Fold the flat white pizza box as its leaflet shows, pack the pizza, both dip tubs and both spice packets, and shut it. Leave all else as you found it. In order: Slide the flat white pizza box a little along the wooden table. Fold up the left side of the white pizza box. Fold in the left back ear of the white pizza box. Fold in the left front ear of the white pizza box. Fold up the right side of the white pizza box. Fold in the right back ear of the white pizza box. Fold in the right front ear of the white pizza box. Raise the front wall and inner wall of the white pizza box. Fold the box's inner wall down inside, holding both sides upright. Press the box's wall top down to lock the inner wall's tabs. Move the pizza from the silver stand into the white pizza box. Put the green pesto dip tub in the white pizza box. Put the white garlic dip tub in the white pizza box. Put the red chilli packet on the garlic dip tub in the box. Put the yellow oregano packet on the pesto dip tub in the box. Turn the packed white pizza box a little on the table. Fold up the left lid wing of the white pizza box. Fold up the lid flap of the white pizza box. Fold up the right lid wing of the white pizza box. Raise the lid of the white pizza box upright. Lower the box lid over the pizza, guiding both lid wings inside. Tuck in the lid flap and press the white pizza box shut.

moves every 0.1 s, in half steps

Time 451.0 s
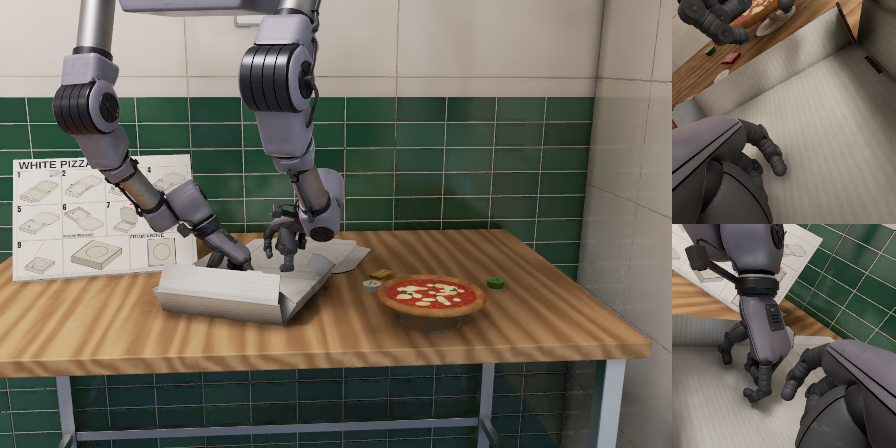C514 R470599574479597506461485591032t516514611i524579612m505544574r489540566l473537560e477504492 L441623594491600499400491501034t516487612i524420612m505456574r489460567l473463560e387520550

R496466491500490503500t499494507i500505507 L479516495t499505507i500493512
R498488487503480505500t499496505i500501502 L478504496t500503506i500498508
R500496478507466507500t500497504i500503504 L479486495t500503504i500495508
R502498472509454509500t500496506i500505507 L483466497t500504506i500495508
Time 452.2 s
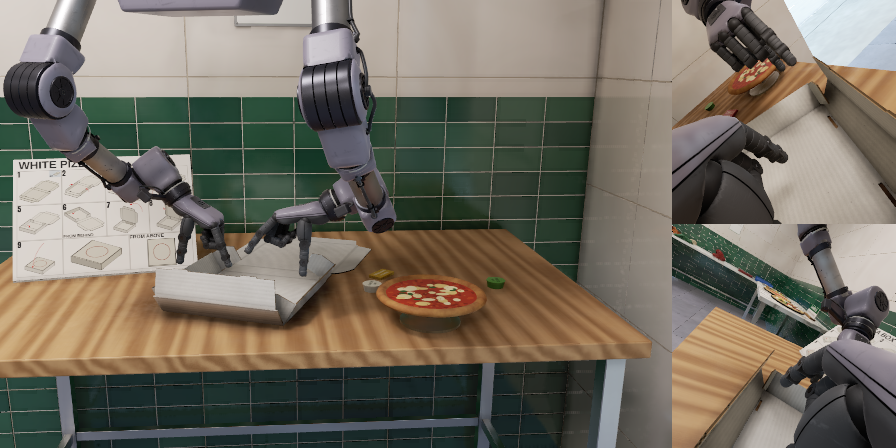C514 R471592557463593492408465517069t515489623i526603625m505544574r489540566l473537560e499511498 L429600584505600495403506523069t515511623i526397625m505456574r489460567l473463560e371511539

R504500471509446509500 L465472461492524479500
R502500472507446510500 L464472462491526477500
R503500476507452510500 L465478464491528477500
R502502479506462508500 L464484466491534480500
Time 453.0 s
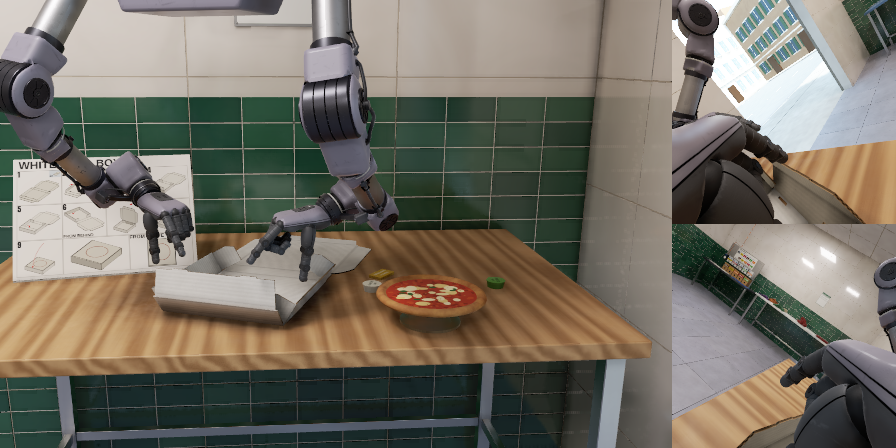C514 R472593548462590481415457469069t515489623i526603625m505544574r489540566l473537560e498517506 L416594570524593474429535561069t515511623i526397625m505456574r489460567l473463560e360512547

R500536500 L480534485490534492500
R500548500 L490548492494520495500
R500548500 L495548496496510498500
R500534500 L499534498
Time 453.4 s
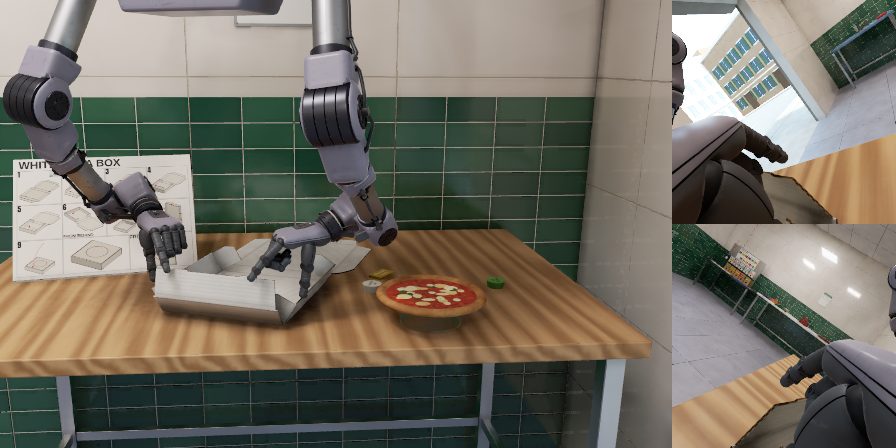C514 R472603549462590481415457468069t515489623i526603625m505544574r489540566l473537560e498519512 L412603566522590463446543572069t515511623i526397625m505456574r489460567l473463560e364517554

R500518500 L500518500
hold
hold
hold
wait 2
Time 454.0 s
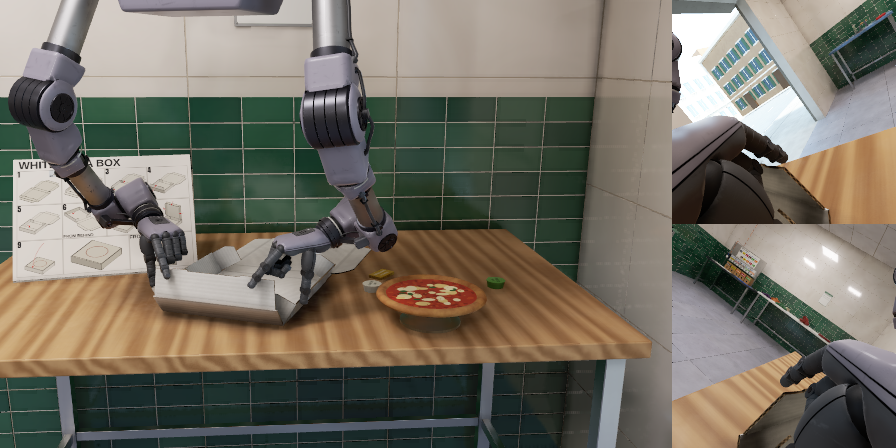C514 R472605548462590481415457468070t515489623i526603625m505544574r489540566l473537560e498520513 L412605566522590463446543572069t515511623i526397625m505456574r489460567l473463560e365518556

R503502500
R504502499
hold
hold
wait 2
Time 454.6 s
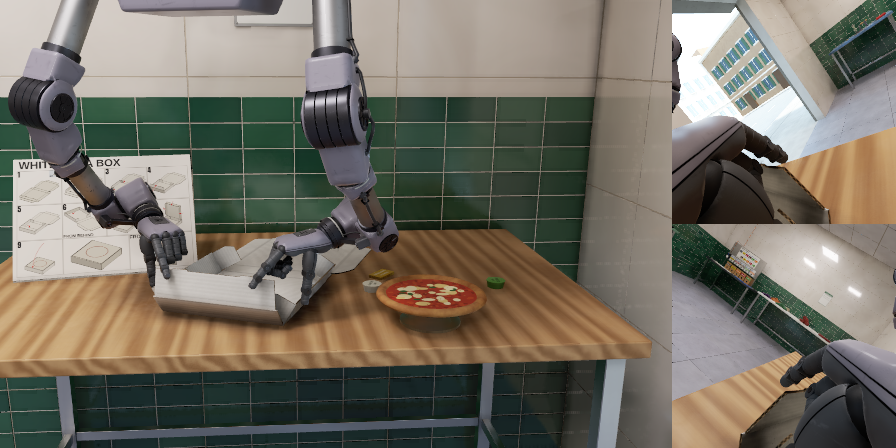C514 R472605548462590481415457468070t515489623i526604625m505544574r489540566l473537560e499520513 L412605566522590463446543572069t515511623i526397625m505456574r489460567l473463560e365518555

Ri500501500
Rt500499500
Ri500501500
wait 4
R483500507500502500500i500499500 L517502496500498500500
R466500511500504500500t500501500 L532502490500496500500
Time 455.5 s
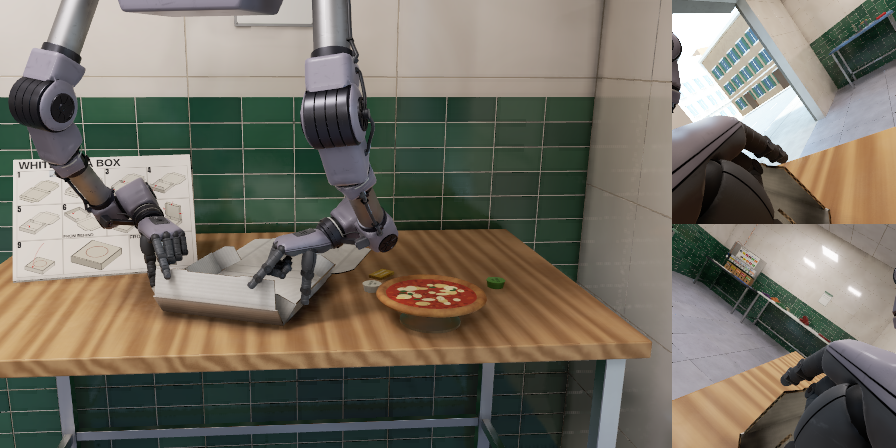C514 R471605549462590481415458469072t515487623i526604625m505544574r489540566l473537560e498520513 L413605566522590463445543572070t515512623i526397625m505456574r489460567l473463560e366518555

R460498513500506500500i500499500 L541500489502494499500
R463498514498508501500t499503501 L536500492500492500500
R476500514495516503500 L524500500496484501500t499498501
R493500517491528504500t499505501 L514500510491474504500t499497501
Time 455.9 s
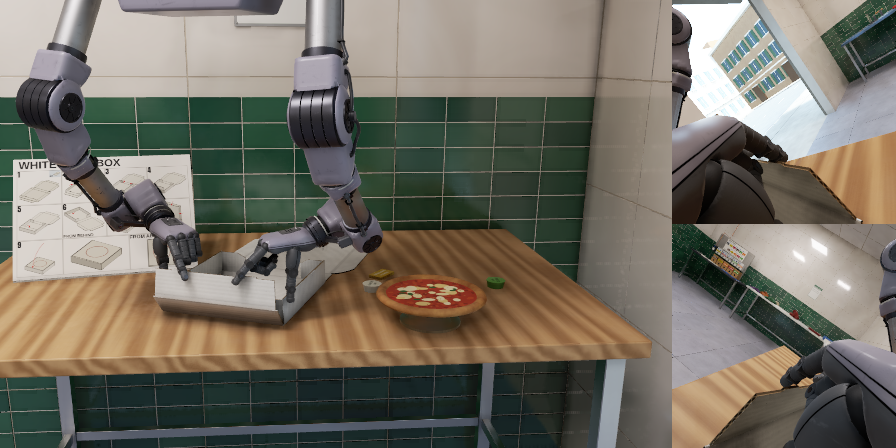C514 R464605552460590482413457476073t516486622i526603625m505544574r489540566l473537560e493520514 L420605565524590464440543567072t516514623i526397625m505456574r489460567l473463560e370518553

R499500520486538505500t499506502 L513498515486462505500t499496501
R499500523483544504500t498506502 L514500520483456504500t498495502
R500500524482546503500t498506502 L510500522485454506500t498494502
R502502523483546500500t498507502 L510502522485454510500t498493502
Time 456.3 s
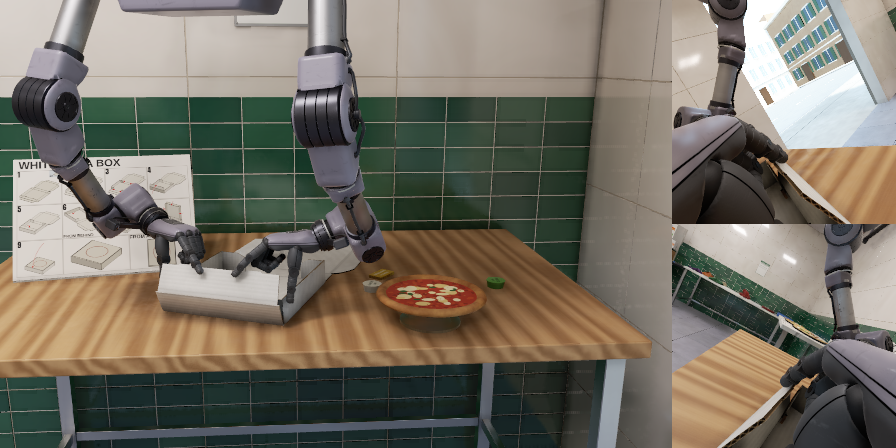C514 R464605557453587485412454509072t516486622i526603625m505544574r489540566l473537560e495520512 L423605569531587463421546540072t516514622i526397625m505456574r489460567l473463560e368517552

R502504523482546495500t498508502 L511504519486454512500t498493502
R500506522484544491500t498508502 L511506519491456516500t499492502
R497510517489538481500t499509503i500498501 L512510514502462523500
R495512513495534469500i500500501 L513512508512466528500t500491503
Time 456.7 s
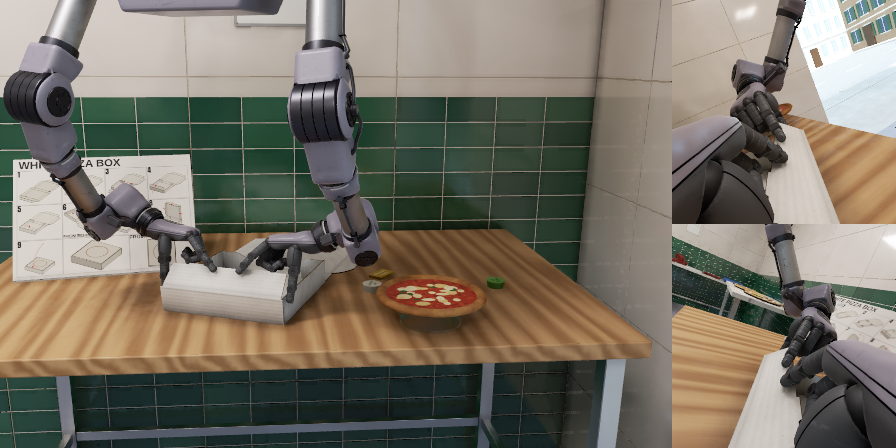C514 R464606562457589489416464542072t514486622i526603625m505544574r489540566l473537560e493517507 L425606573531590468407535510072t514514622i526397625m505456574r489460567l473463560e367515547

R494512509503528466500t500510503 L511512502523476526500
R495510506507520468500t501511503 L509510496527490520500
R493506505507510478500 L504506488523514508500t501489503
R495504503505504489500t502511503 L500500478519536496500t502489503
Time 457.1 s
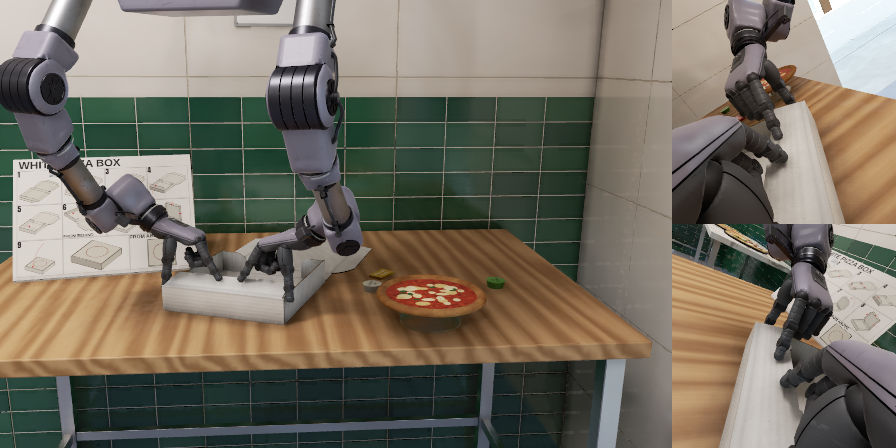C514 R465608563476597497418481554071t513487623i526603625m505544574r489540566l473537560e486512500 L425608573519597485402520509072t513514622i526396625m505456574r489460567l473463560e369510538

R495504503504502495500i500501500 L497498475516546491500t503488504
R496502501504502495500t503512504 L497500475513544494500
R497504502503502493500 L500504478512538504500t503488504
R495504503500502493500t503513504 L502508482512528514500t503487504
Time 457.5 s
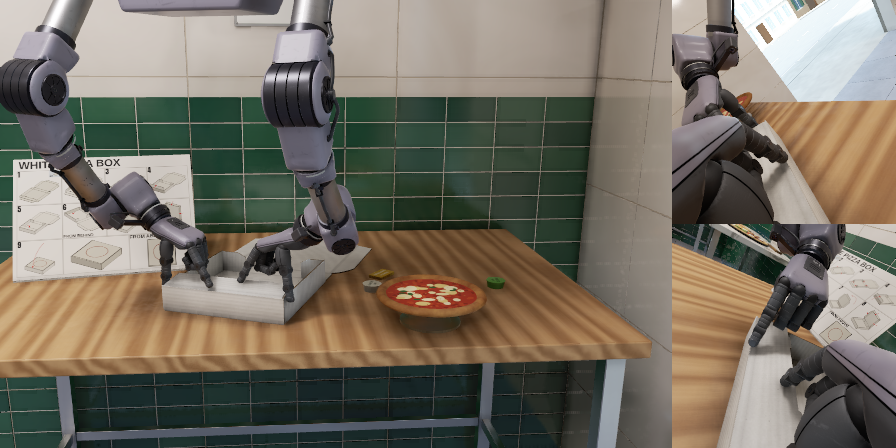C514 R465608563479598499418483554072t513487622i526604625m505544574r489540566l473537560e485511499 L424608569518598490410520538072t514514622i526397625m505456574r489460567l473463560e369510539

R494506502498502490500t503513504 L506514488512512521500t503486504
R492510503494500487500t504514504 L508516494514500524500t503484505
R490516502486496480500 L508512494512494521500
R486520500481490472500t503510503i500497501 L507508495506494513500t502482505
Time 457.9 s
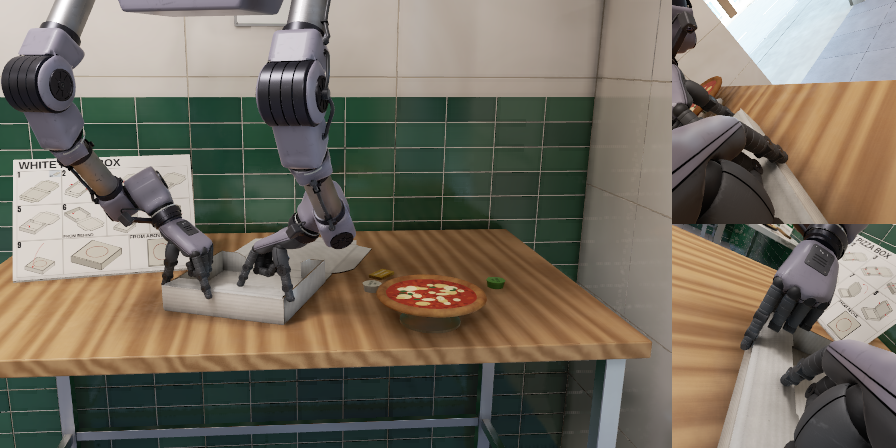C514 R465610563489599494416494553072t515487623i526605625m505544574r489540566l473537560e482511499 L425611568500600501411499545074t515516621i526397625m505456574r489460567l473463560e374508534

R486520498479488473500 L502506496503498505500
R490520492480486478500t500509503i500495502 Lt502479506
R495516489482482481500t500513503i500491502m500500498r500500498l500500498 L505502497
R495512486487482485500m500500497r500500497 Lt502478505
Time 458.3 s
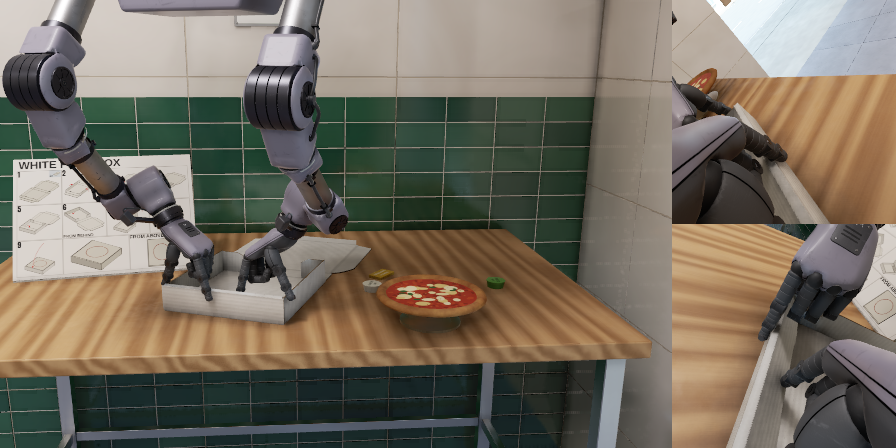C514 R463613563506598481411514544074t515484621i526602625m505544574r489540566l473537559e478512503 L424611568497600502410496544073t515514622i526395625m505456574r489460567l473463560e375508534

R499512484488482486500t500513504m500500497r500500497l500500497 Lt502479505i500502501
R500510483490480490500m500500497r500500497
R500508486493480490500 Lt500488503
R503508483496480491500m500500497r500501498l500501498 Lt499492502i499507502m500500499r500500498l500500499
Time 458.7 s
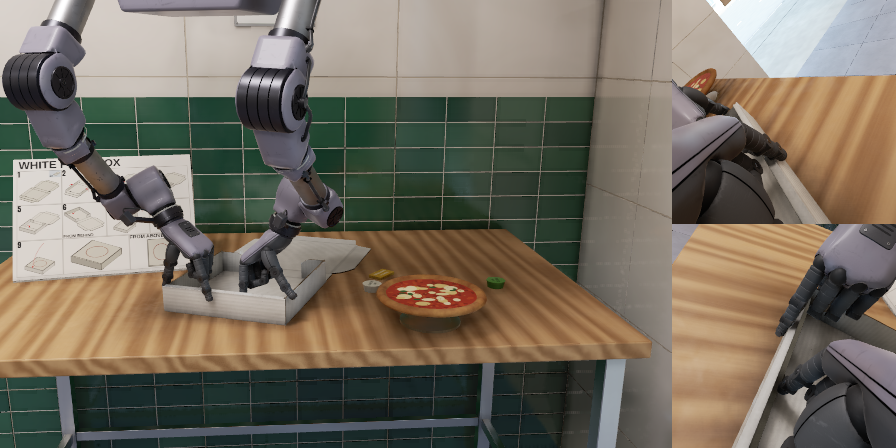C514 R464614561517596477408524532069t516485621i525594627m505544570r489540562l473537556e475513505 L424611568497600502411496544070t516511624i526394624m505456574r489460567l473463560e375508533

R501506484497482492500 Li499509503m500500497r500500497l500500497
R501508484495486493500 L504502499i499509502r500500497
R504514485494496495500 Lt499493502i500506502m500500497r500500497l500500497
R508522487494506495500 L501502502499500498500t499494502i500503501m500500497r500500497l500500498
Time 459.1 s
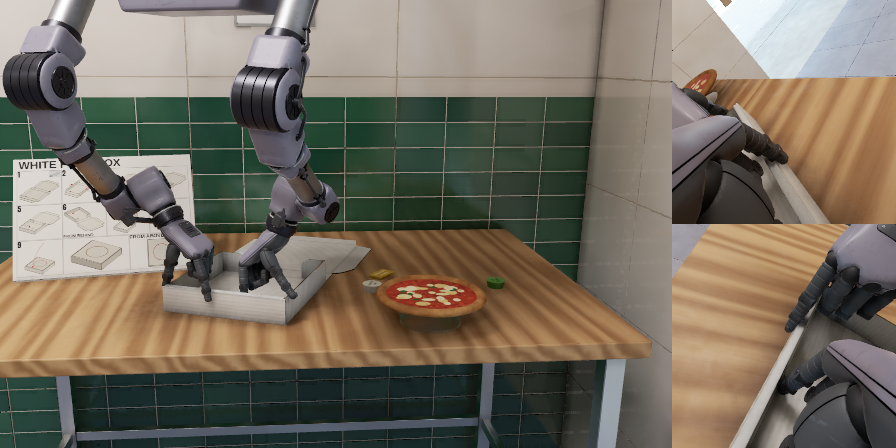C514 R465614561522595478408528527067t517487622i525594628m505544568r488541561l473538555e473513506 L425611567497600502410496544070t516512623i526398625m505456571r489460563l473462557e375508533

R508528487497506495500 L501502502t499495501m500500497l500499498
R505528489 L501504502500500500500t500496501i500501500r500499498
R500520490498498501500 Lm500500501r500499500l500499500
R501518492 L500502503t500495502i500499500r500500501l500500501
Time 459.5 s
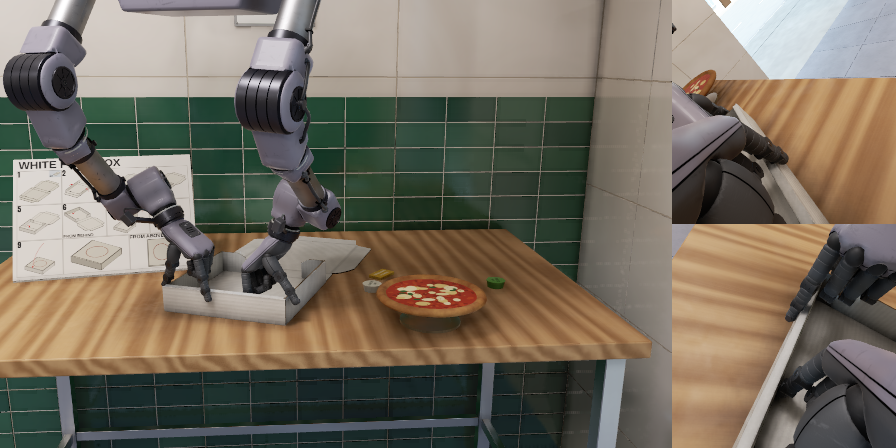C514 R466617560522595476409529531065t515487623i524591628m505544568r488541561l473538555e474513507 L425611567497600502411496545072t515515622i526398626m505456568r489459561l473462555e375508533

Rt500513504i501501500m500500498r500500498l500501499 Lt500495502m500500502r500500502l500500502
Lm500500502r500500502
Rt500511503i501503499 Lt500496502r500500502
R501518492498498497500m500500502r500500501l500499501 Li500499500m500500502l500501501
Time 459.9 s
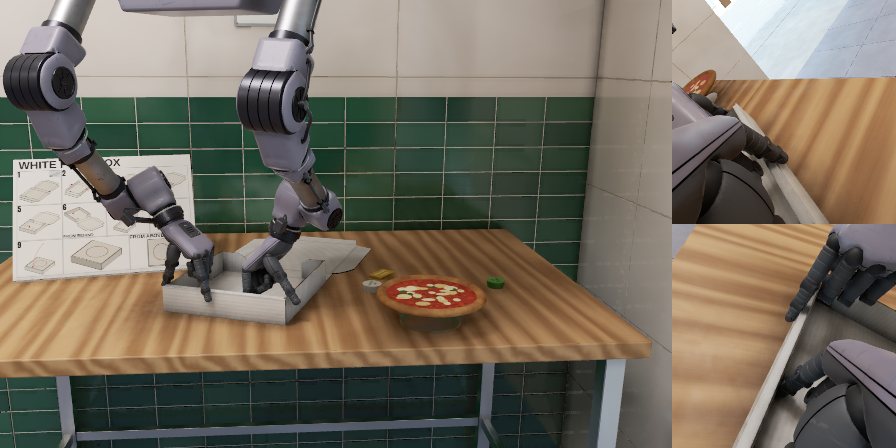C514 R466617560522595476409528531066t515487623i525592628m505544566r488541559l472539554e475514507 L425611567497600502411496545072t515514622i526397625m505456571r489459563l473462557e375508534

R503520490497498500500m500500503r500500502
R506520491497498502500m500500503r500499503l500499502 Lt500495501i500501500r500500501
R509520491m500500502 Lt500494502i500503501m500500499r500500499l500500499
R509522491498500501500m500500502 Lt499495502i500502501m500500498r500500498
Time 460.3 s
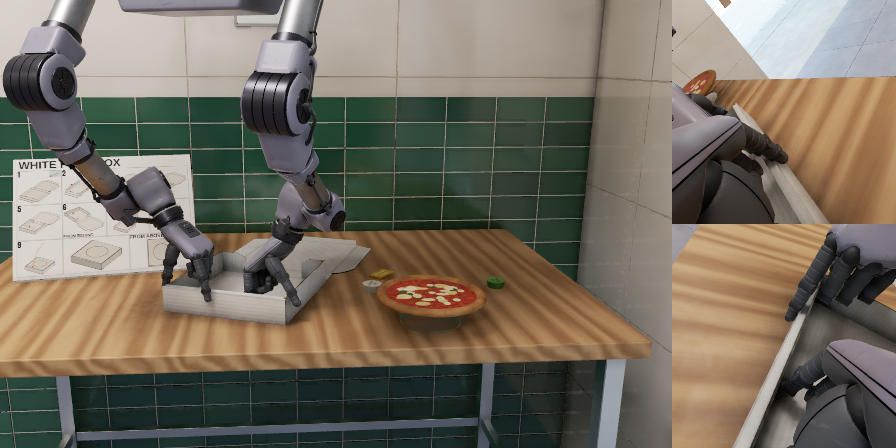C514 R467617560519595475409526531066t516487623i525592628m505544569r489540562l473538556e477515507 L425612567497600502411497545070t516512623i526398625m505456572r489459564l473462557e375508534

R509522491497500502500r500500501l500500501 Lt499496501i500501500
R511522492 Lt499497501i500501500
R511522492497498500500 Lt500495501i500501500
R509522491497500500500t499506502i500502500m500500501r500500501l500500501 L500502503t500496501
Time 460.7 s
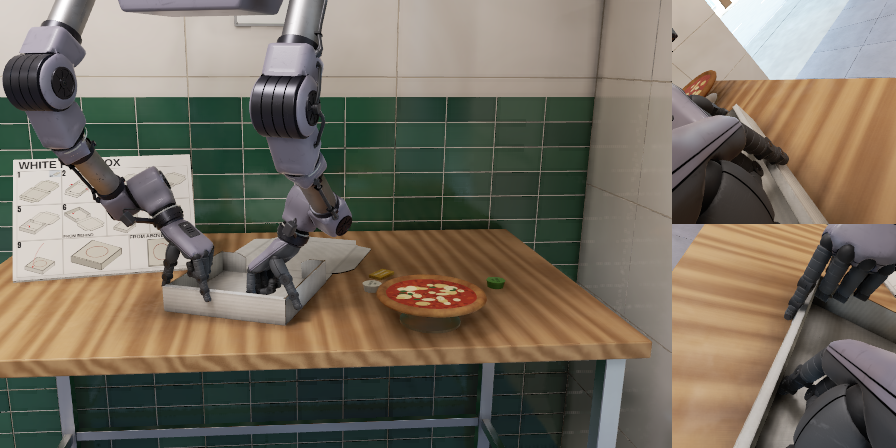C514 R468618560513596474408521532064t516490624i525595627m505544570r489540563l473538557e480516508 L425611567497600501411497545070t515513623i525399626m505456570r489460562l473462557e375508534

R509522489498506497500t499503501i500505499m500500503r500500502l500500502 Lt500494502i500501500
R506520484497522495500t499500500i501506498m500500503r500500503l500499503 Lt500495502i500499500
R500520478496538491500t500501501m500500503 Lt500496502
R496518476495544489500t501500500 Lt500494502i500499500
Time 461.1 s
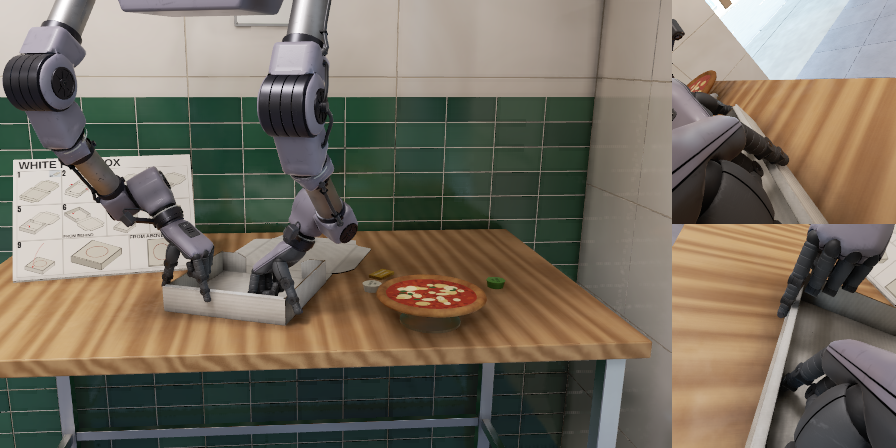C514 R468618558507596472411519542066t514490624i525599626m505543573r489540565l473538559e482515505 L425611567497600501411497545071t515514622i525399626m505456570r489460562l473462557e375508534

R496518476495546489500 Lt500492502i500502500m500500499l500499499
R493518480494538487500t501506502i501500500 Lt500494502i500501500m500500498r500499499
R492518489492528489500t502521505i499485503m500500497r500500498l500501498 Li500499500m500500499
R491518494492522489500t502538504i498468502r500500497l500500497 Lt500497501
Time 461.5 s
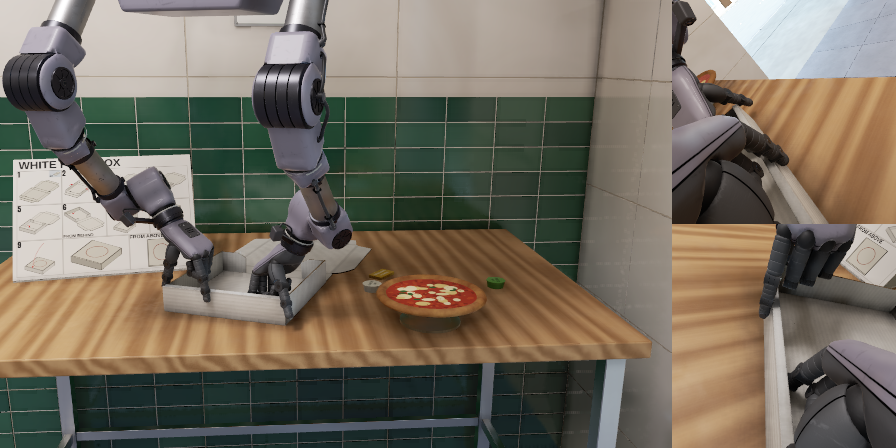C514 R466618554498595469430521568063t515492624i525598627m505544574r489540565l473537559e481511500 L424612567497600502411497545070t515513623i525399626m505456569r488459561l473461556e375508534

R494520495489520488500t501550499i496455498m500500497 Li500498500m500500501r500501501
R497522492489518488500t500541497i496457497m500500497r500500497l500500498 Lm500500502r500501502l500501501
R500524490486518488500t499531495i496458495m500500497r500500497l500500498 Lt500496501i500502500
R500524490485516489500t499524493i497459491m500500497l500500498 Lt500494502i500503501m500500499r500500499
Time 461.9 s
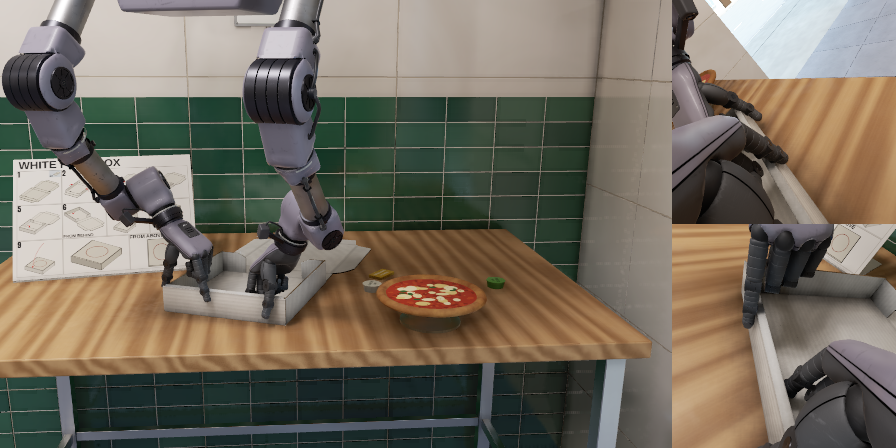C514 R463617555493594468443523579022t520528627i524585629m505544570r489540561l473538556e478509499 L424612567497600502411497545069t515512623i526398626m505456570r489460563l473462556e375508534

R500524490485514489500t499521491i497463490 Li500503501m500500498r500499498l500499498
R501524487485514489500t499503499i500493500m500500501r500500501l500500501 Lt500493502i500503501
R499518488487512492500t498499503i500504500 Lt500494502
R499518488487510495500t499506503i500501499 Lt500495501i500502500l500500501
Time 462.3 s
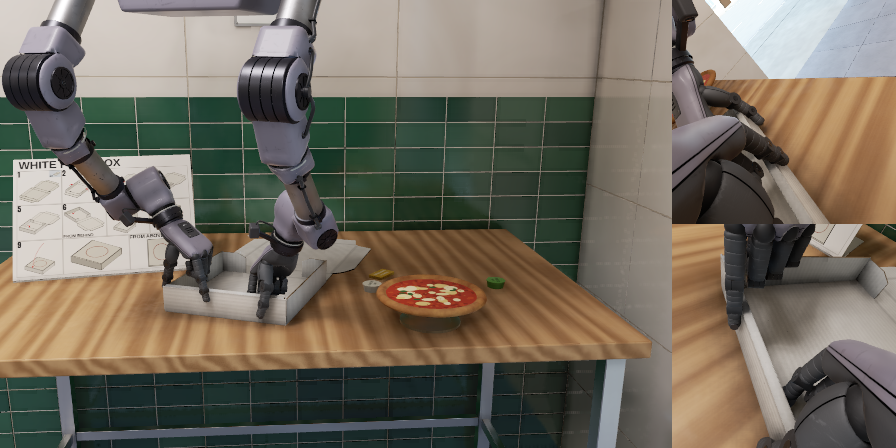C514 R462618555492593465454527584009t521532625i522568627m505544569r489540561l473537556e476509499 L424611568497600502411496545067t515510624i525400626m505456569r488459561l473461555e375508534

R498520490488508496500t499509501 Lt500496501i500501500m500500501r500501501
R497518492490508497500i500501500 Lm500500502
R494518495492506499500t499514498i500496500 Li500499499r500501502l500501501
R493520497492506499500t499517497i500499501 Lt500494502m500500502l500501501
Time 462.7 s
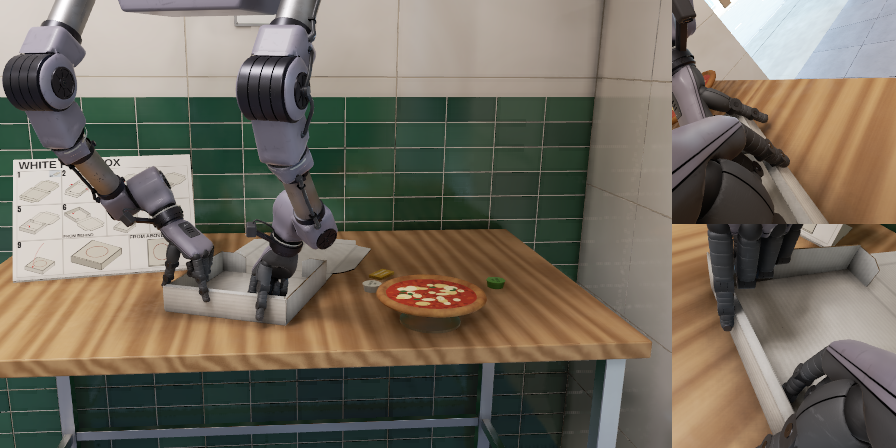C514 R462619554488592463462530587016t520526628i523570625m505544570r489540561l473537556e476509499 L425611567497600502411497545069t515513622i525402627m505456570r489460562l473462556e375508534

R492520499492508499500t499520496i500496500 Li500498499r500500502l500500501
R492520499492508499500t498521496i500500501 Ll500500501
R490520500491508501500t499521495i500498500 Lt500494502m500500501l500500501
R490520500491508501500t498518495i500502501 L496502505t500495502i500497499m500500501r500500501l500500501
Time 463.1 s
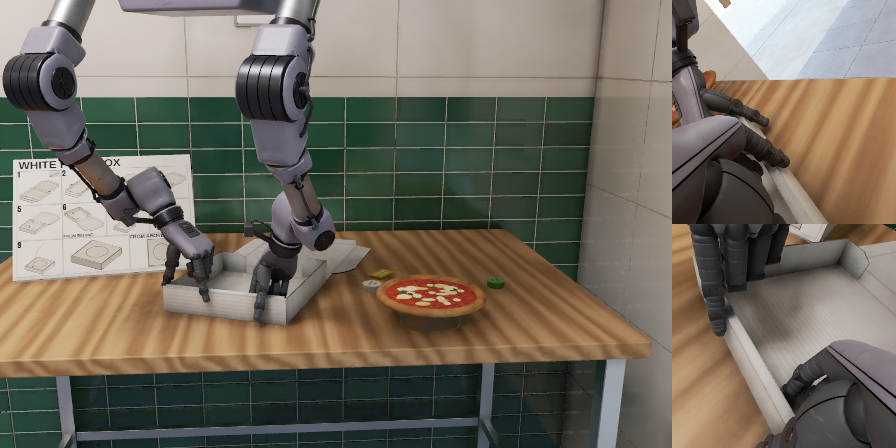C514 R461619554484592463469531590011t520530628i522568624m505544570r489540561l473537556e476509499 L425611567497600502411497545070t515514622i525402627m505456572r489460564l473462557e375508534

R490520502492510499500t498515495i500499501 L491502509t500496502i501495499m500500502r500500502l500500502
R488520504493512497500t497511496i500503502 L488502511t500498501i501494498m500500502
R487520502493514500500 L485502510i501495498
R488518501493514500500t499513497i501511504 L487500509i501496499m500500501
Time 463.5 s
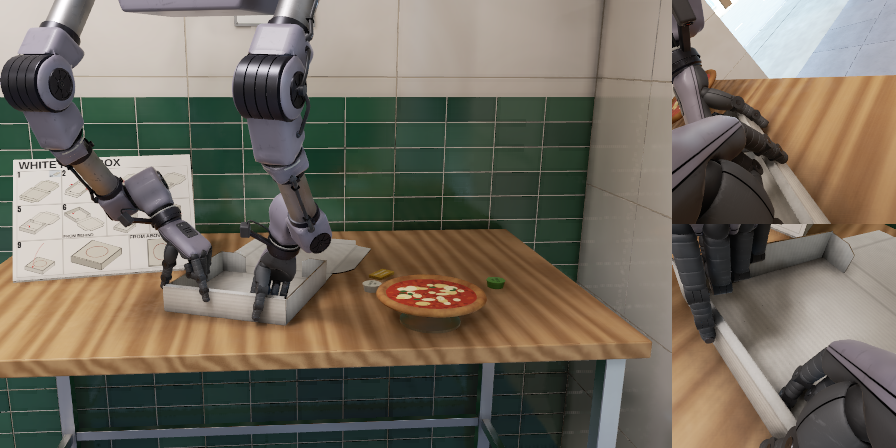C514 R461619555480591465479531593006t517532626i522563623m505544570r489540561l473537556e474508499 L423612568497600502411497545070t515511623i526396625m505457574r489460566l473462559e373508535

R488518501493514500500 L489500508501498502500
R487518502493516500500t500511498i501517504 L490500507
R488518501493518500500t501513497i501515503 L491500504
R488518504494518502500t503513498i502519504 L491500504
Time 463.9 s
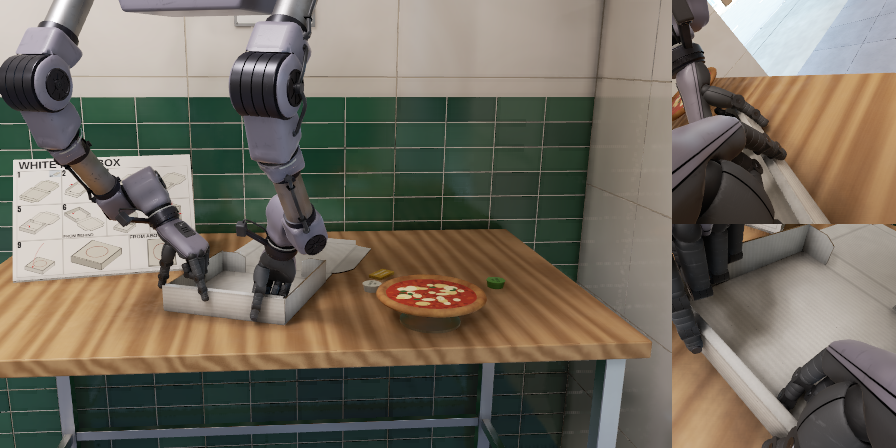C514 R460619556474591467491532594004t516534626i522562624m505544570r489540561l473537556e473507498 L422612569497600502410496544072t515512623i526393624m505457574r489460566l473462559e372508535

R490516502494518502500 L492500503i500502501
R490516502494516499500t503511498i502521504 L493500505
R489516505494514499500t501514498i501505502m500500504r500500504l500500503 L492500506
R489512505496512501500t501528488i499484494m500500502r500500502l500500501
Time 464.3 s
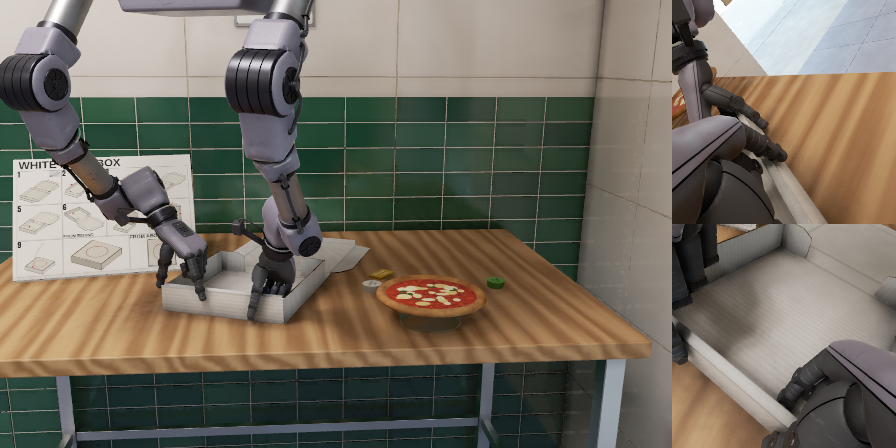C514 R459619556469590470504532595002t517536626i522563624m505544570r489540562l473537557e472507497 L421612569497600502410496544071t515512623i526395625m505457574r489460566l473462559e371508535

R492508506496510501500t504542477i497469484m500500498r500501499l500501499 L497500502
R494508502494506499500t506545472i497464479
R497504500t505540475i497465479m500500497r500501498l500500498
Ri497466480m500500497r500501498l500500498
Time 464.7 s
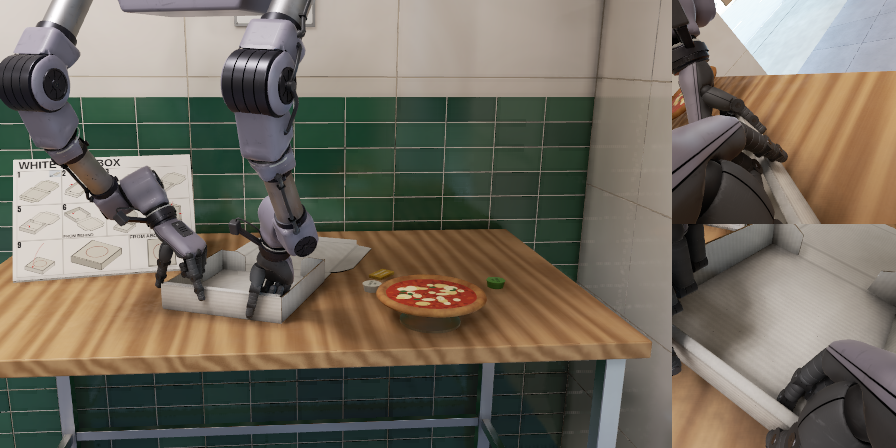C514 R458620557468590472509533594000t516542624i522561624m505545570r488543562l473538556e471506498 L420612570497600502410496544071t515512623i526396625m505457574r489460566l473462559e371508535

R499504498r500501498l500500498
R500506497m500500497r500501497l500501498
R499508498
R499510498m500500497l500501498
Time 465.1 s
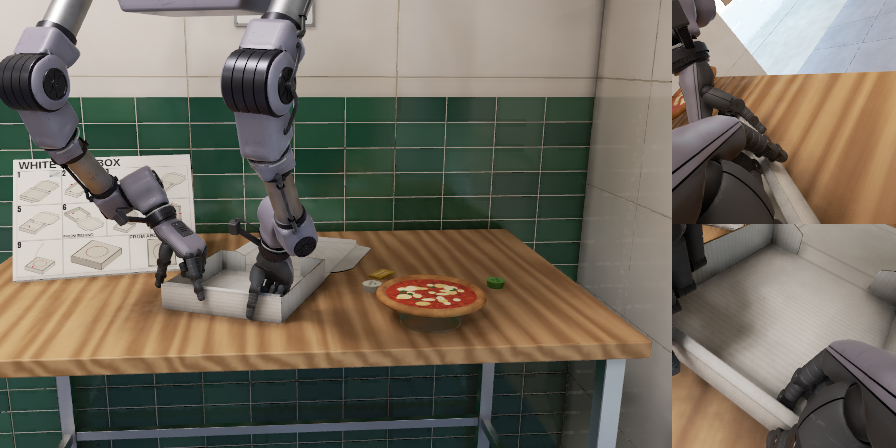C514 R458620557468590472510533594000t516541624i522561623m505547568r488545559l473539553e471506498 L420612569497600502410496544071t515512623i526396625m505457574r489460566l473462559e371508535

R500512497 L500500500t500499500i500502500
L497490495498496494500t500496501i500505501
Ri497467481m500499498r500499499l500501499 L495480486496490491500t500492501i499508500
L499478481496476491500t500490501i500507499
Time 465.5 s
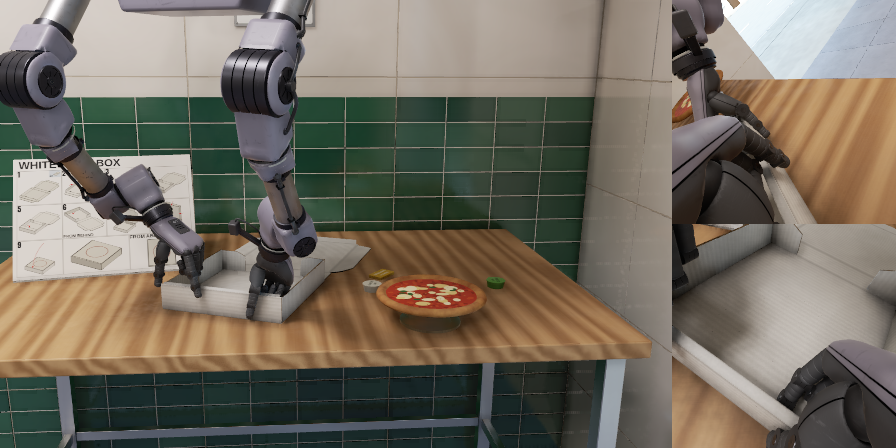C514 R458620557468590472510533594000t516541624i522560623m505547566r488545559l472539552e471506498 L420610569499600501409499542065t515509624i525402627m505457574r489460566l473462559e369506534

L509480481498462490500t500494501i500506499
R499512496 L512482482499454491500t500495501i500499500
L510484483499454491500t500489501i500506501m500500499r500500499l500500499
L505490489501472494500t500489501i500508501m500500497r500500498l500500498
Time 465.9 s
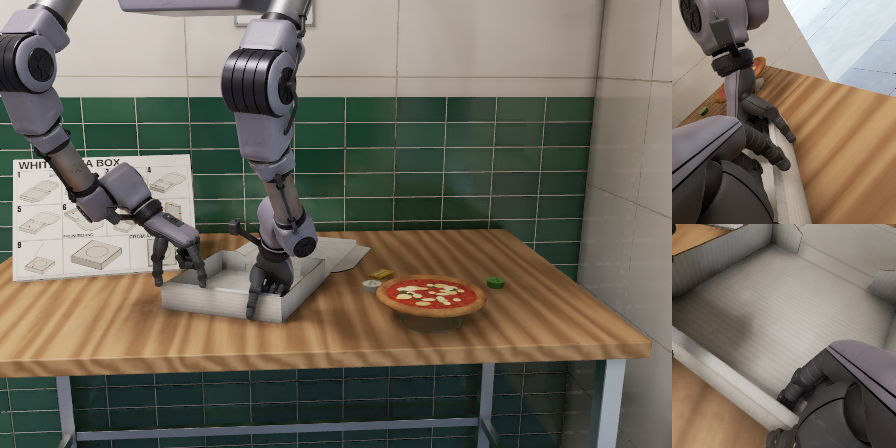C514 R458620557468590472510533594000t516541624i522560623m505547566r488545558l472540551e471506498 L422605564507600499401507510052t515499625i525408626m505457574r489460566l473462559e370499526

Lt500502499i500501499m500500501r500500501l500500501
Lt500503499i500498499m500500501r500500501l500500501
Lt500490499i499510499m500500501r500500501l500500501
L502500499500498500500t500501500i500499500
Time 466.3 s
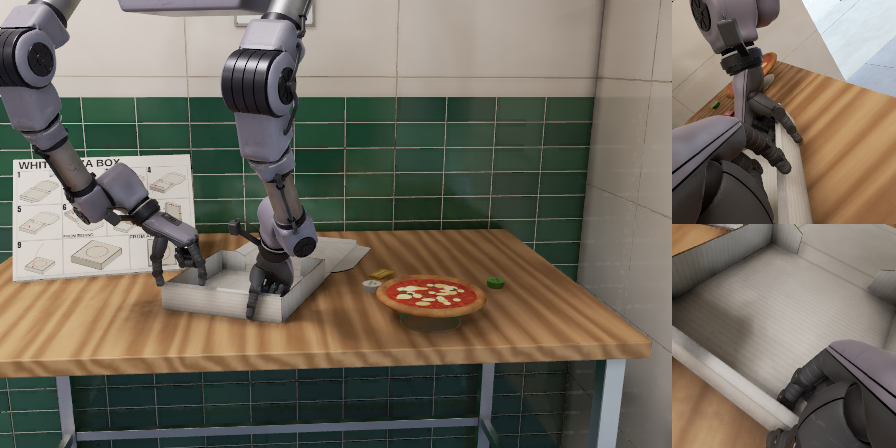C514 R458620557468590472510533594000t516541624i522560623m505547566r488545558l472540551e471506498 L422605564508600501401508506045t515495625i524413626m505457574r489460566l473462559e370498525

L504494495498482497500t500502500i500497500
L508490490498470494500m500500501
L505496494499476496500
L504504502
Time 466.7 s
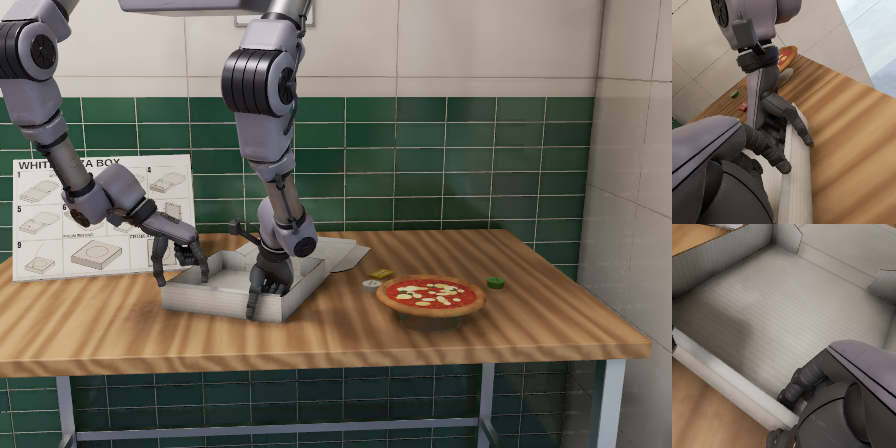C514 R458620557468590472510533594000t516541624i522560623m505547566r488545558l472540551e471507498 L423604562511599501401511491048t515497625i524410626m505457574r489460566l473462559e373496521

L503506508
L503506508
L502506506
L502504506
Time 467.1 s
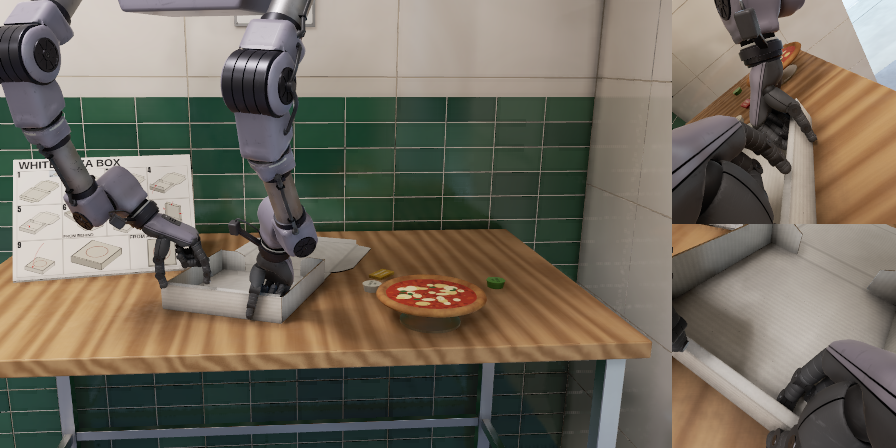C514 R458620557468590472510533594000t516541624i522560623m505547566r488545558l472540551e471506498 L424605564511599501401511490048t515497625i524410626m505457575r489460566l473462559e374497522

hold
hold
hold
L495506511501500502500
L489512520
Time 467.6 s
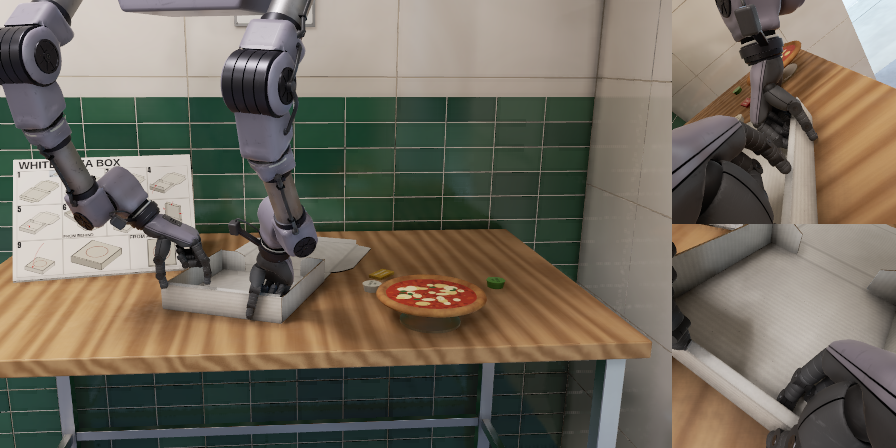C514 R458620557468590472510533594000t516541624i522560623m505547566r488545558l472540551e471507498 L424605564511599501401511490048t515497625i524410626m505457575r489460566l473462559e373498523

L491516516
L496518501
L498522494
L499528491
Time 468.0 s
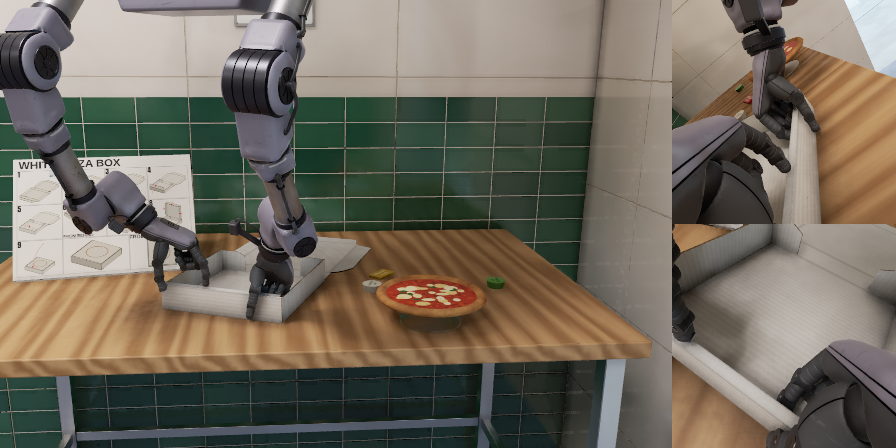C514 R458620557468590472510533594000t515541624i522560623m505547566r488545558l472540551e471506498 L422608567512599501401512490049t515497625i525409625m505457575r489460566l473462559e372500525

L500530490
Rt504532483i498474487 L500534490i500502501
R499508496t501512496i499491497
R499504496t500499500i500501500m500500501 L502532489
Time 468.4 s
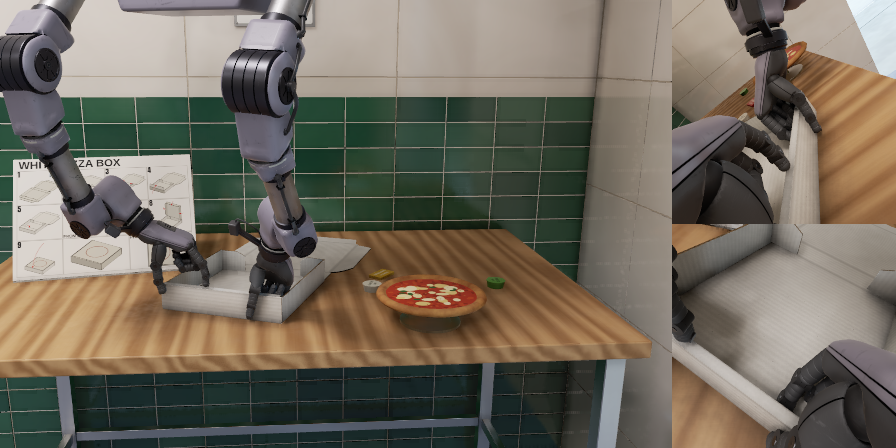C514 R458620558468590472510533594000t515540624i522560623m505547566r488544558l472540551e471506498 L422608567516599501402516490049t515497625i525408625m505457575r489460566l473462559e372501526

R499500496m500500501 Li500504502
R499496496i500502501 Li500505502
R499492496t500500499
R500488497t500498500i500504501m500500499r500500501 L504532488
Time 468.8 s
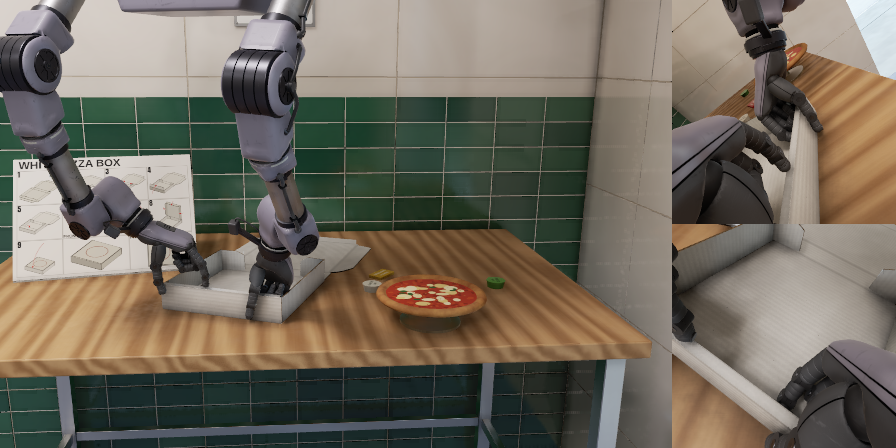C514 R458620557468590470509534594001t516538624i522561623m505547567r488544558l472540551e471506498 L422608567517599501402517490049t515497625i525408625m505457575r489460566l473462559e372501526

R499486498t500491500i501510502m500499501r500499503l500499502 Li500505502
R502490496t500481500i502516501m500498504r500498504l501498505 Li500506502
Ri502516501r500498504l501498506 L505530489i499508501
R505498497t500490500i501507500m500499504r500498504 Li499509501
